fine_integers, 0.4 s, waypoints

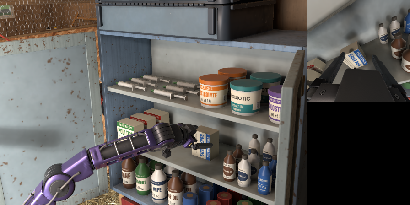R 742 -291 121, 94 6 -34, -14 -85 -51, 80. Camera -307 -1070 671, 68 67 -30, 69 -72 -4
74206,-29076,12136,-22402,5944,-15362,8000

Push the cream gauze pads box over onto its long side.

77369,-27765,11431,-21479,5729,-16238,8000
